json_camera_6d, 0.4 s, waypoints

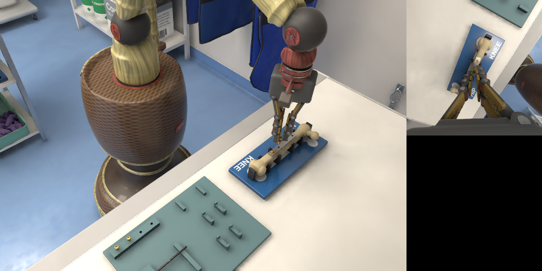R 193 -8 882, 0 70 71, -94 -24 24, 7. Base. Camera 730, 0 -70 -72
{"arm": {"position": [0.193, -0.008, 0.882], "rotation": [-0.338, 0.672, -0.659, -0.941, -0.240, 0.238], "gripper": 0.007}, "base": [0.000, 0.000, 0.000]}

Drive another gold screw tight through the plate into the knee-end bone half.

{"arm": {"position": [0.194, -0.006, 0.884], "rotation": [-0.341, 0.675, -0.655, -0.940, -0.243, 0.239], "gripper": 0.000}, "base": [0.000, 0.000, 0.000]}
